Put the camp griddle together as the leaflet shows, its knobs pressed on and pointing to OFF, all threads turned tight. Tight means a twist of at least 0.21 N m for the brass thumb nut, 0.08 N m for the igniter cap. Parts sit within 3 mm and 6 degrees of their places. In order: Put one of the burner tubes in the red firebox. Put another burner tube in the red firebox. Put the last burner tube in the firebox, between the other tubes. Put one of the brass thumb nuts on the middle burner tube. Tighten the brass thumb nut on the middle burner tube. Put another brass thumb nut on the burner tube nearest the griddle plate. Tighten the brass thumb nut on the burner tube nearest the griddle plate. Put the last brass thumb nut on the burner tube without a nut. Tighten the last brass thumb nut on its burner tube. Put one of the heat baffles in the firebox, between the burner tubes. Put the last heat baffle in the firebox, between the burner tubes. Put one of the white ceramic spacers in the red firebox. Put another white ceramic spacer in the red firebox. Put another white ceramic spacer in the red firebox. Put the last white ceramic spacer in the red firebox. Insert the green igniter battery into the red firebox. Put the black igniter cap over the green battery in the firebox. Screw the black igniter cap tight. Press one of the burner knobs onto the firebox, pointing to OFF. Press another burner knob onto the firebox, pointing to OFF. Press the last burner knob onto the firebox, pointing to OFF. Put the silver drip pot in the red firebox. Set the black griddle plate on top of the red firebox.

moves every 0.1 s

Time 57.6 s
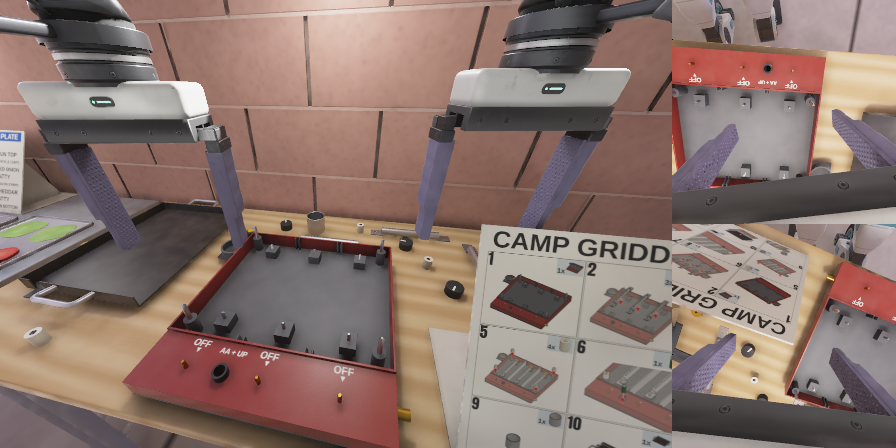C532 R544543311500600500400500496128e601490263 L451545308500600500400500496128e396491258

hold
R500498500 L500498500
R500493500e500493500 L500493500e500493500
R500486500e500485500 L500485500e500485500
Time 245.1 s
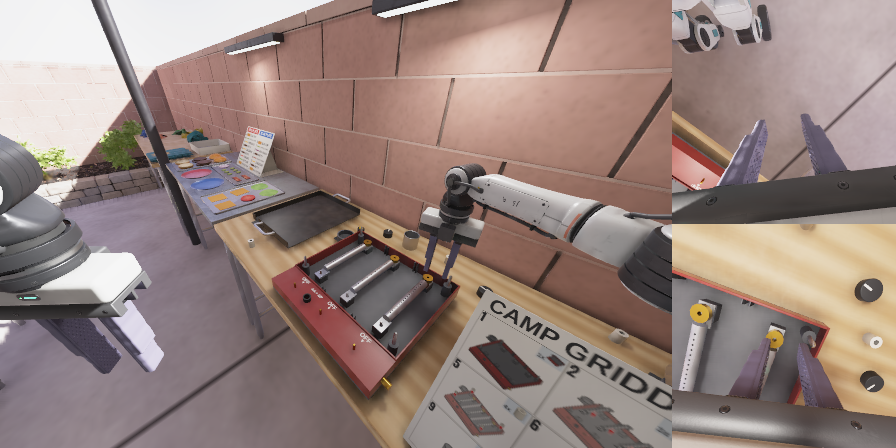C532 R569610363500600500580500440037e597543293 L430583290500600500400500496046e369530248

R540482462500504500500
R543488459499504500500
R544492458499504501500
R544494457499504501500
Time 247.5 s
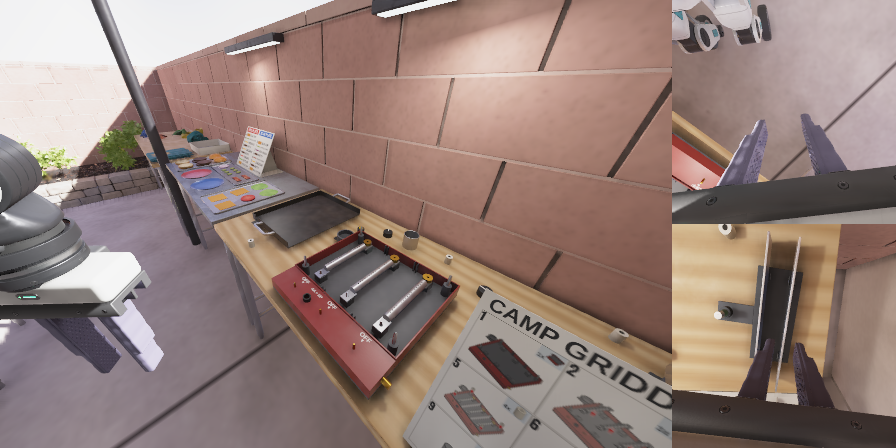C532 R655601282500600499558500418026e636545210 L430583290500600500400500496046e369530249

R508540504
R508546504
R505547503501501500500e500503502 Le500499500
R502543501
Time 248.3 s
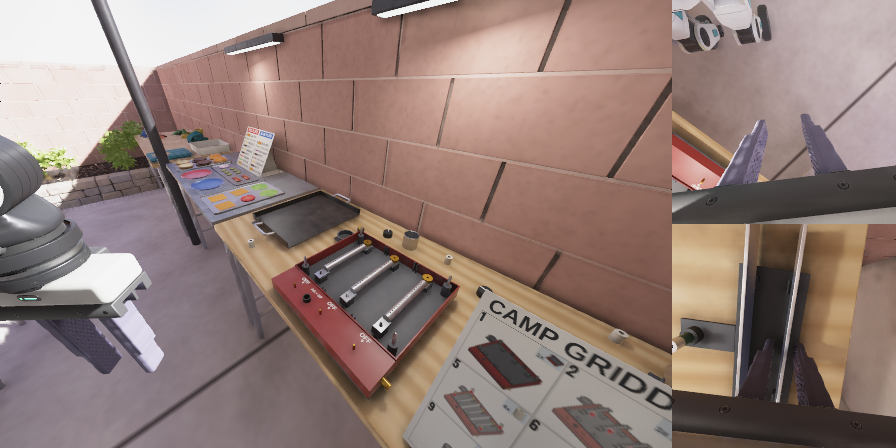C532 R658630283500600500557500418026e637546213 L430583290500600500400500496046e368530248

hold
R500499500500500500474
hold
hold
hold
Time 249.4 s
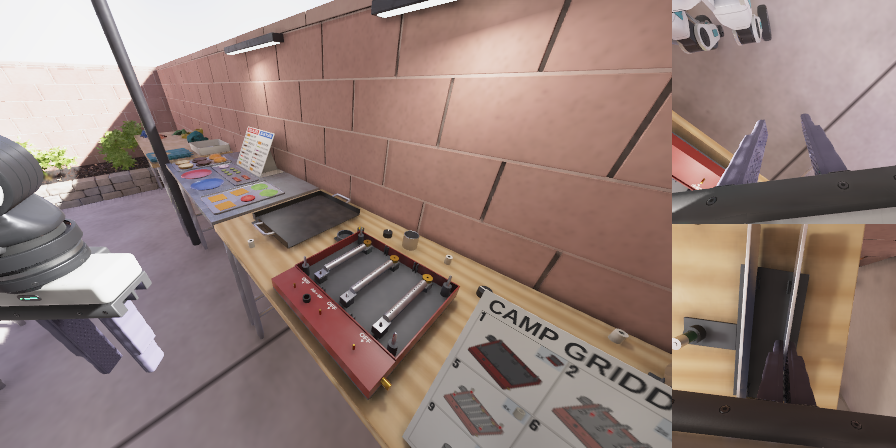C532 R657626283500600500557500418003e636545212 L430583290500600500400500496046e368530248

R492467507
R484465515
R473471526500499501500
R464479534
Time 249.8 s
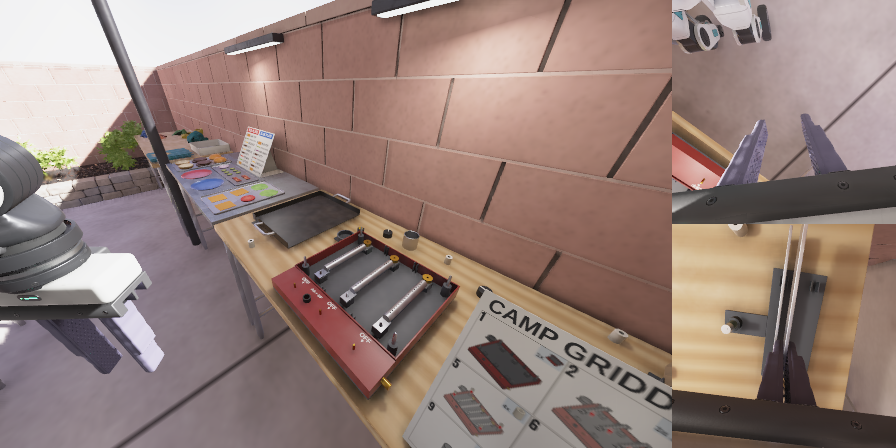C532 R648613291500600500558500418003e637545215 L430583290500600500400500496046e368530249

R459486538499499500500
R457492538499498500500
R456495538500498501500
R456496537
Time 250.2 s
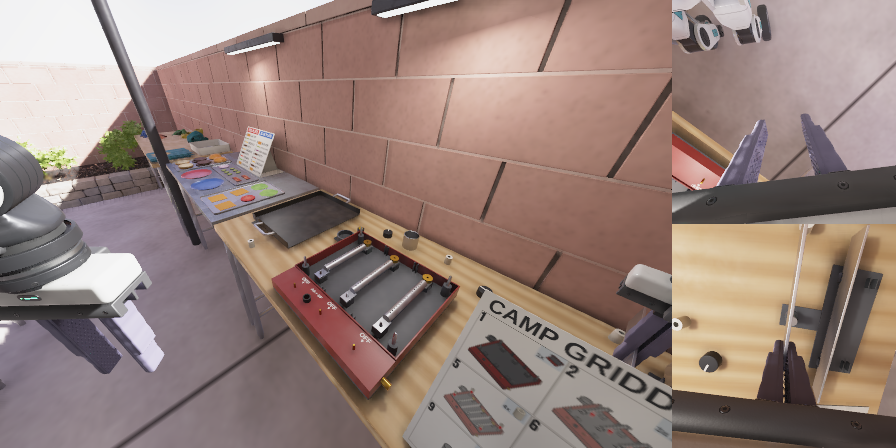C532 R629609308500600499559500420003e637544232 L430583290500600500400500496046e368530248

R455497536500499501500
R454498535500498501500
R453498534500498501500e488494542 Le500501500
R452498533500498501500
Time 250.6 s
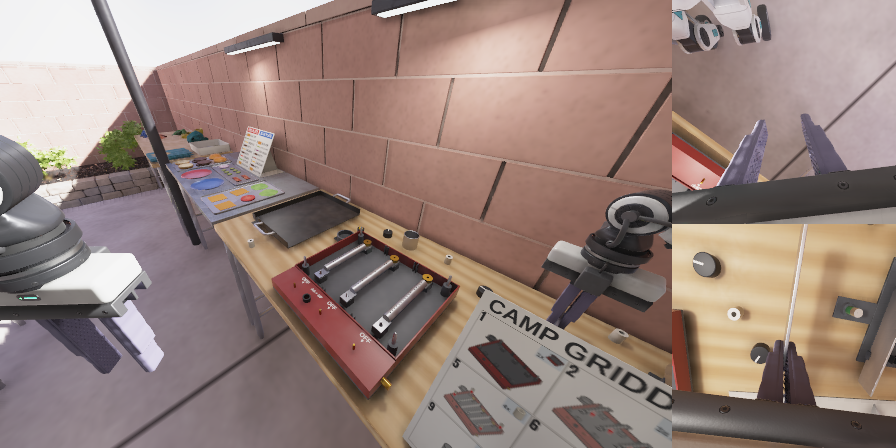C532 R609608323499600498561499421003e633542250 L430583290500600500400500496046e368530248

R452496531
R451497529500498501500
R450497529
R449496528500498501500
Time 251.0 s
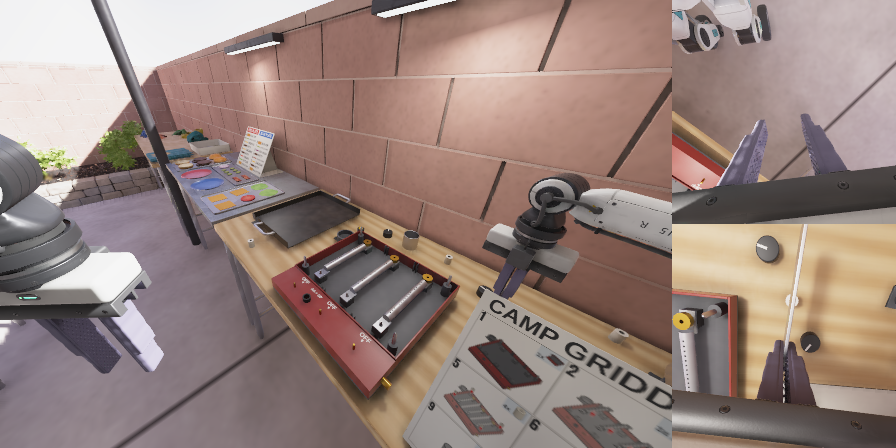C532 R587607336498600497563499422003e624541268 L430583290500600500400500496046e368530249

R449494527
R449494526500499500500e467493535
R449494525500499500500
R448494525501499501500
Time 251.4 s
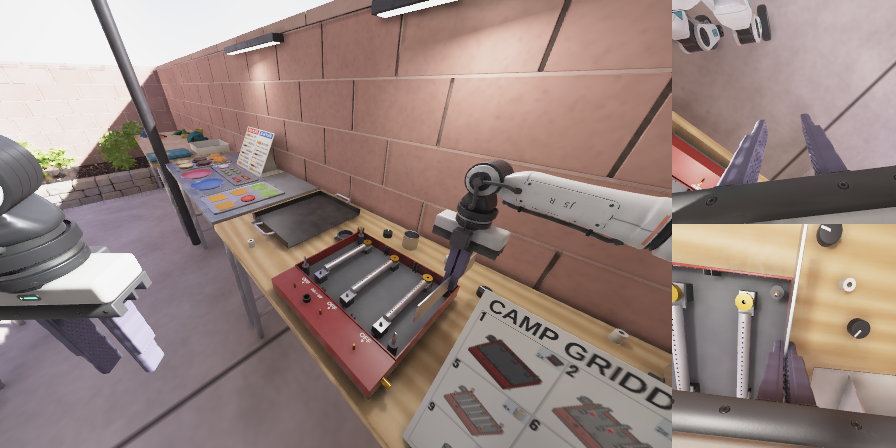C532 R564605347497600497565499424003e609538285 L430583290500600500400500496046e369530249

R448496524501499501500
R448498523500498501500
R450505522
R454512520
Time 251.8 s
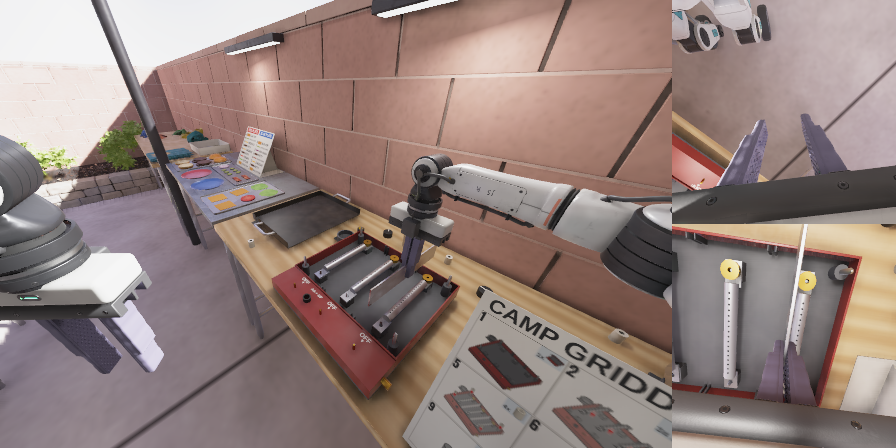C532 R542606357496600496566499425003e589539297 L430583290500600500400500496046e369530249

R469519514501499500500
R485521508
R496514503
hold
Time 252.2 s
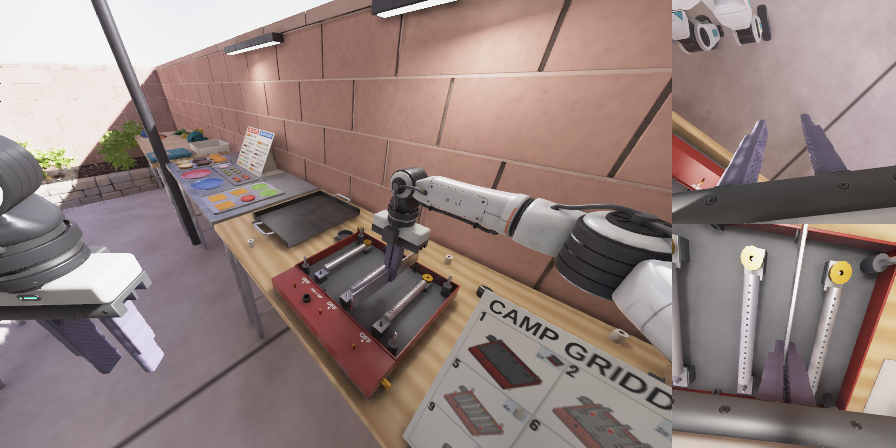C532 R535613360496600497567500425003e579543300 L430583290500600500400500496046e368530248

R500500500
hold
hold
R500501500
R500504499
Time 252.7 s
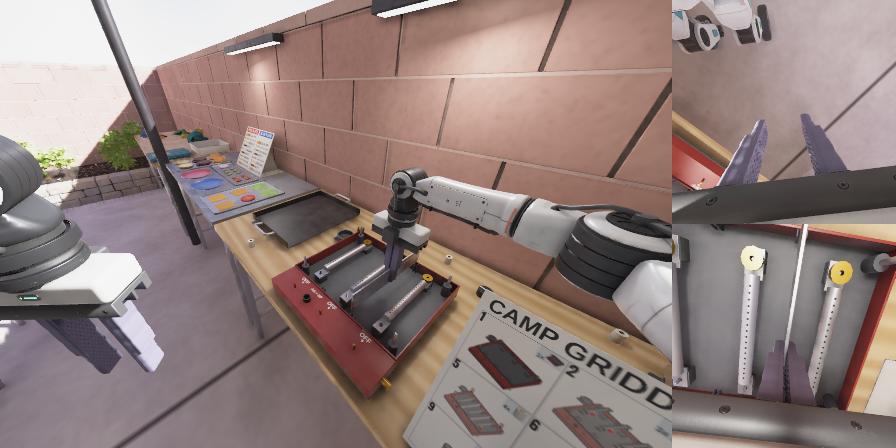C532 R535613360496600497567500425003e579543300 L430583290500600500400500496046e368530248

R500505499
R501505500
R502504501
R502504501
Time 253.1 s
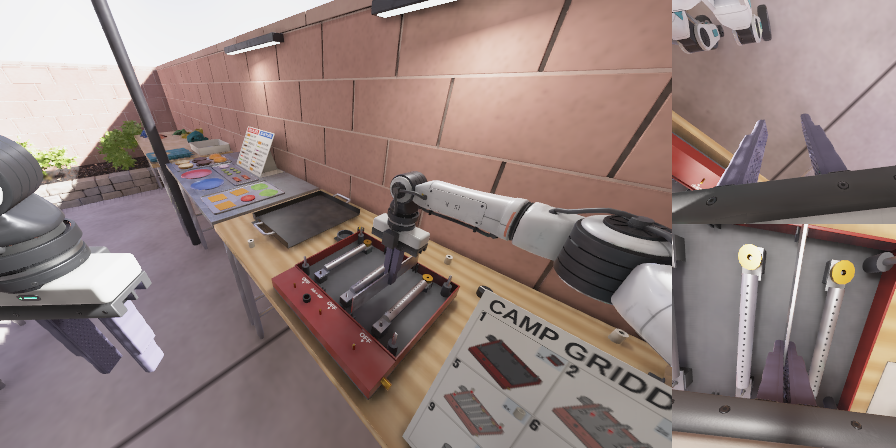C532 R535615360496600497567500425003e579544300 L430583290500600500400500496046e368530248

R501504501
R501504501501500499500
R500504501502500498500
R500504500502500497500
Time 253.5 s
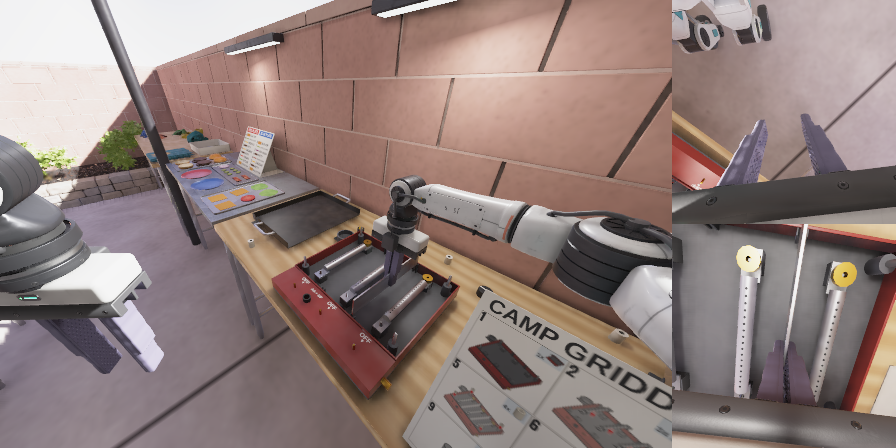C532 R536618360498600498567500425003e579545300 L430583290500600500400500496046e368530248

R500504500502500498500
R500504500501500499500
R500505500
R500505500
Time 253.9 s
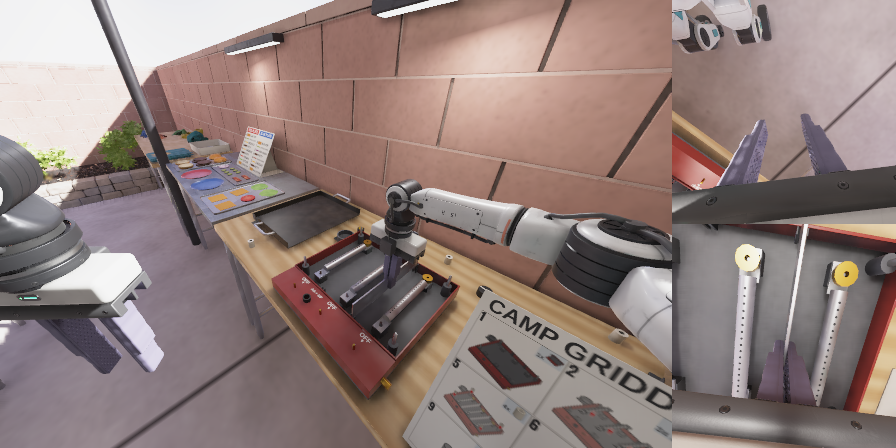C532 R536620360500600500567500425003e579545300 L430583290500600500400500496046e368530249

R500505499
R500505499
R500505500
R500505500
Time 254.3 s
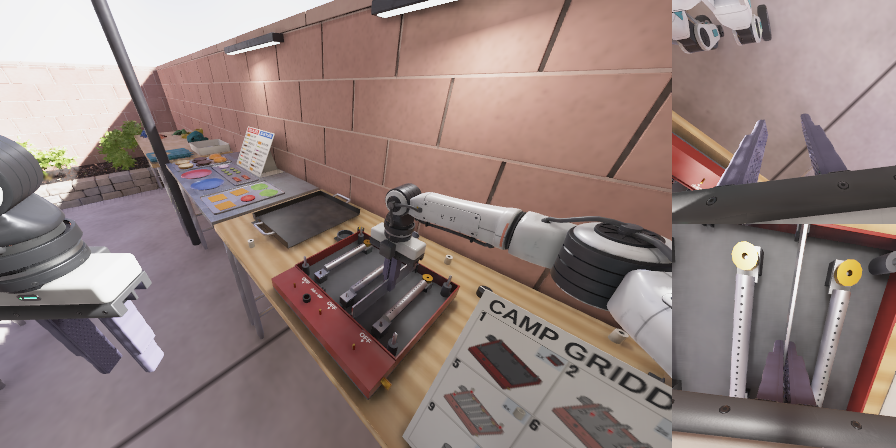C532 R536622360500600500567500425003e579547300 L430583290500600500400500496046e368530248

R499505500
R499505500501500500500
R500505500
R500505500
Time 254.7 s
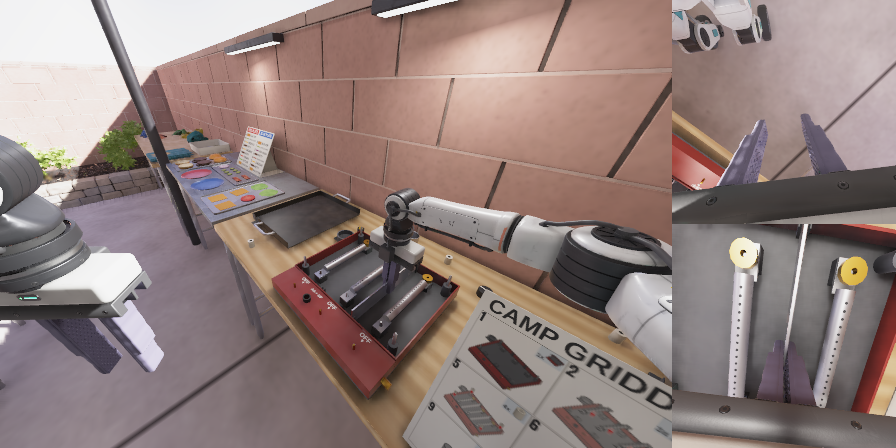C532 R535625360500600500567500425003e579548300 L430583290500600500400500496046e368530249

R500505500
R500505500
hold
hold
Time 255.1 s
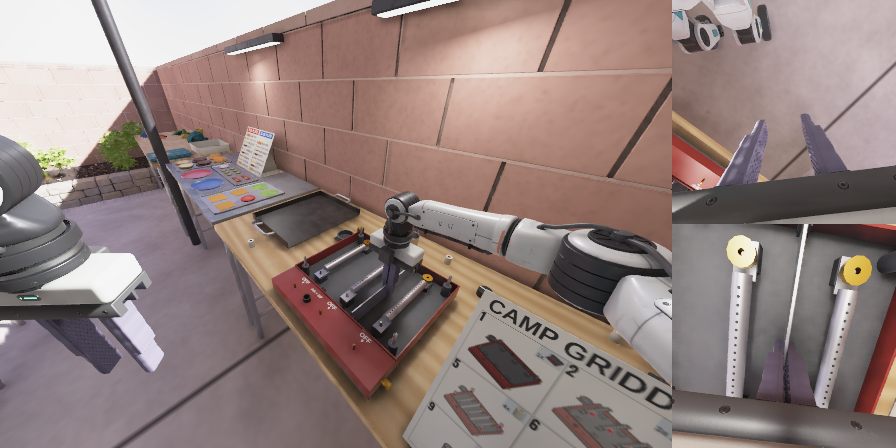C532 R535626360500600500567500425003e579549300 L430583290500600500400500496046e368530249

R500502500500500499515
hold
hold
hold
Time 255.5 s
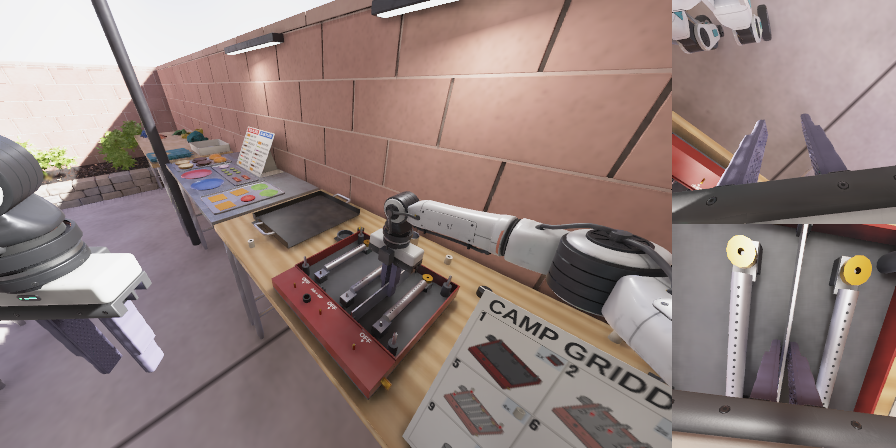C532 R535627360500600500567500425019e579549300 L430583290500600500400500496046e369530249

R500501500
R500499500500500500500
R500497500
R500488500
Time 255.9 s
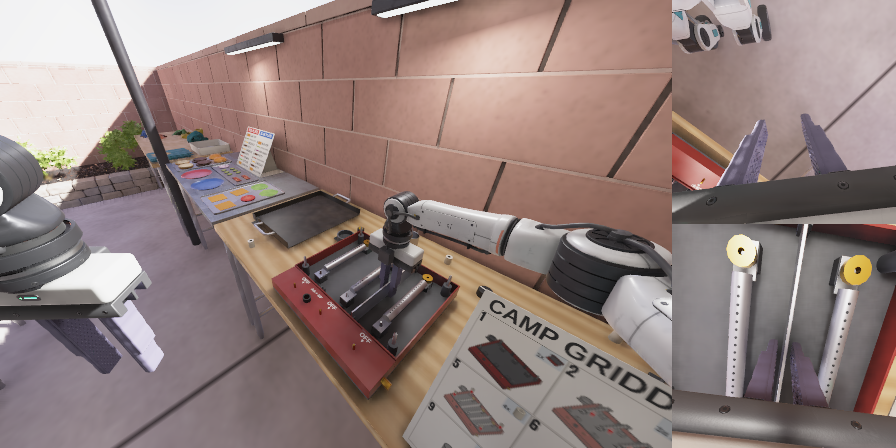C532 R535626360501600500567500425018e579549300 L430583290500600500400500496046e368530248

R501477500500500500508
R502473499
R504475497
R516480490
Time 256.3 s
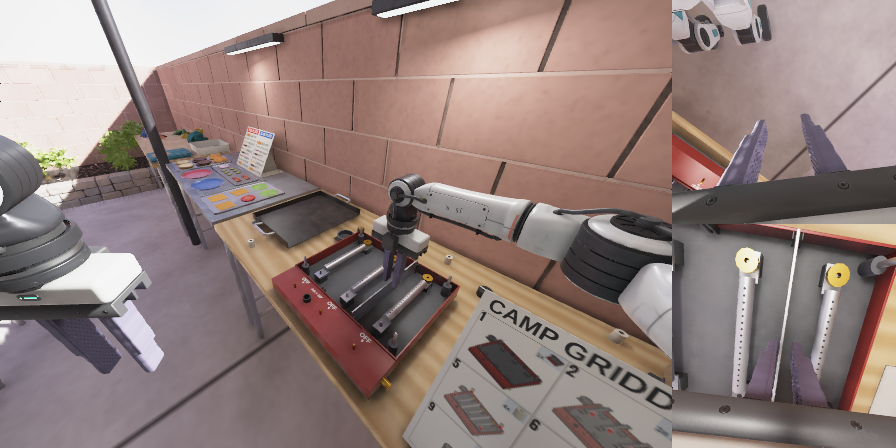C532 R537615359501600500567500425026e581544299 L430583290500600500400500496046e369530248

R530486481500501500500
R541489474
R547490470499501500500
R549491468499502500500
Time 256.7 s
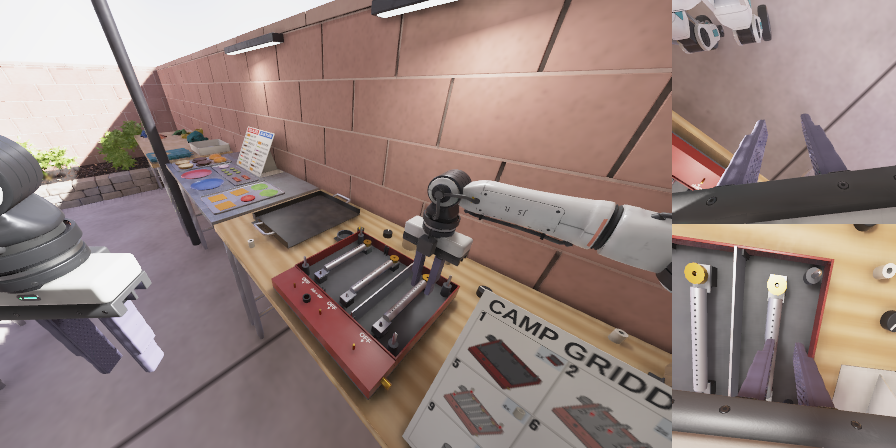C532 R556610348501600501565500424026e600541291 L430583290500600500400500496046e368530248

R549492468e544493467
R549492469499502500500
R549492469
R549492468499501500500
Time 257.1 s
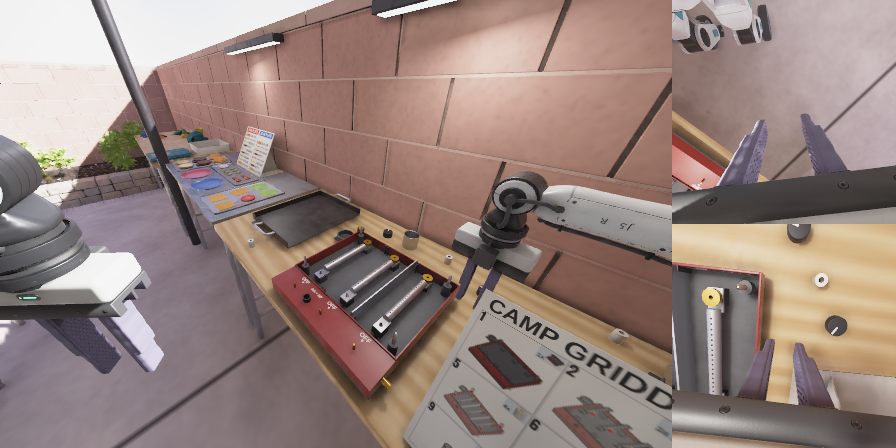C532 R577606334500600501563500423026e619539275 L430583290500600500400500496046e368530248

R549491469499502500500
R549491469499502500500
R549491469
R549491469499501500500
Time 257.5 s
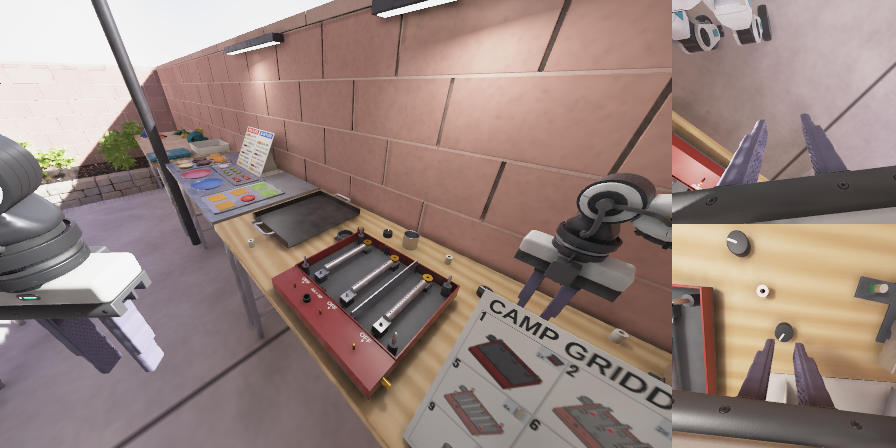C532 R599602320500600501562501421026e631540255 L430583290500600500400500496046e368530248

R549491470499502500500
R548492470
R548492469499502499500
R549492468
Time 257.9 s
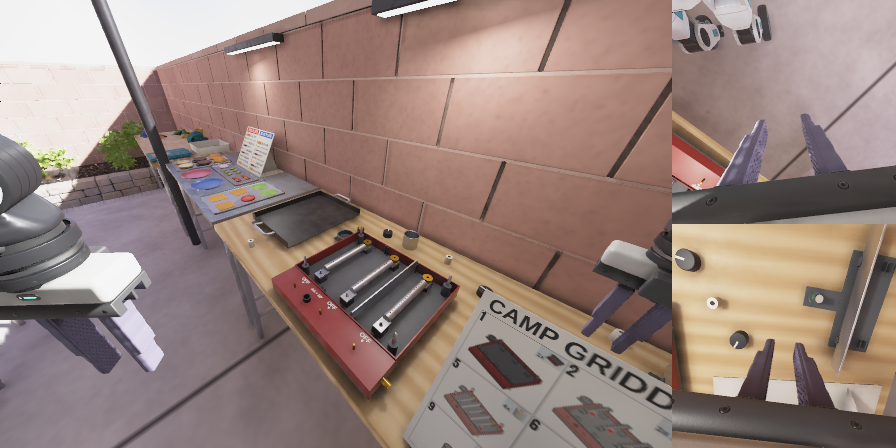C532 R620598307500600500559500420026e637542237 L430583290500600500400500496046e368530249

R549492469500502500500
R549494469
R546496471499501499500
R536501476499501499500e499507480
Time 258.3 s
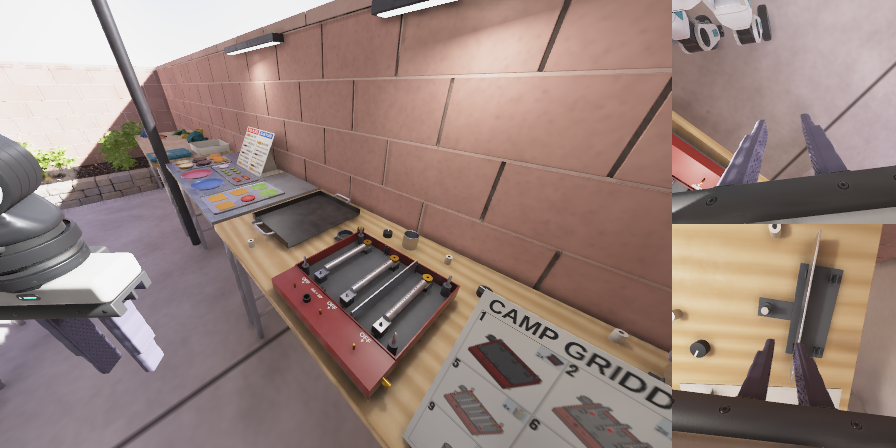C532 R641596294500600500558500419026e638544222 L430583290500600500400500496046e368530249

R525504484e499507486 Le500497499
R513503492
R504501498
hold
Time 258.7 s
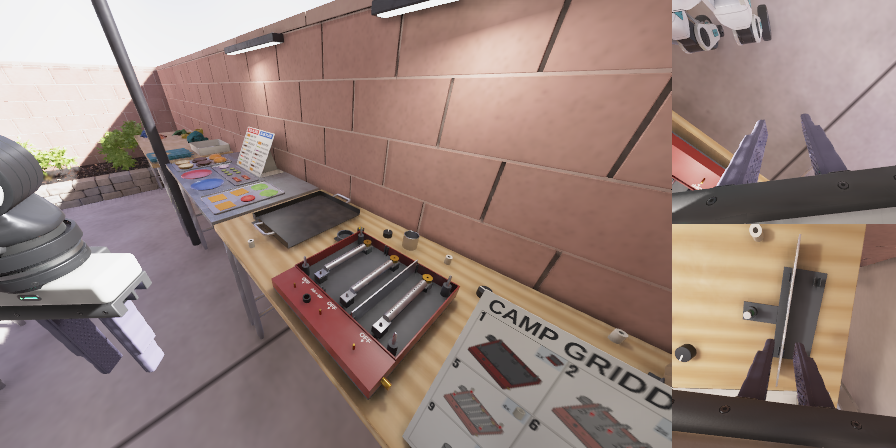C532 R646597291500600500558500418026e637546218 L430583290500600500400500496046e369529248

hold
hold
hold
R504513503
R509528505
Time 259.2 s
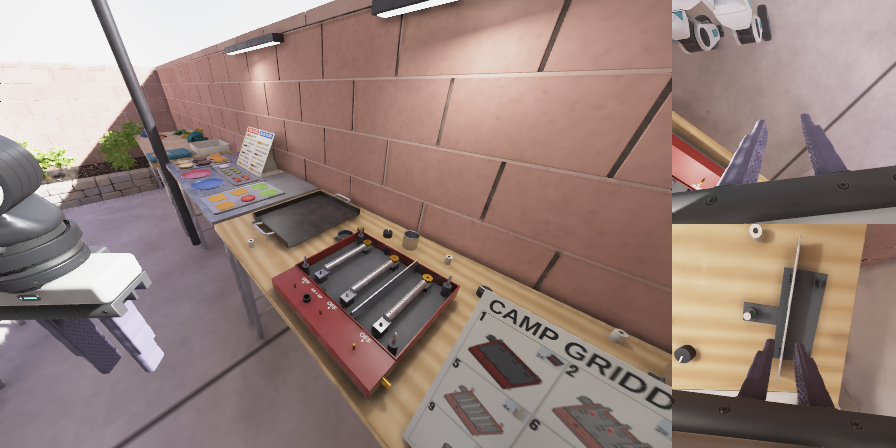C532 R646599291500600500558500418026e637546218 L430583290500600500400500496046e369529248

R511540505500501500500
R509546504
R505547503
R503544501
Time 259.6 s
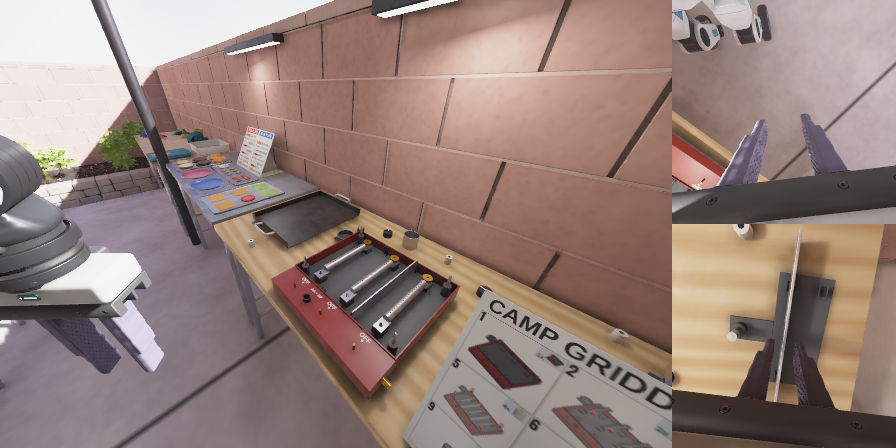C532 R650619293500600499557499418026e637545220 L430583290500600500400500496046e368529248

R501534500
R500522500
R500510500
R500503500
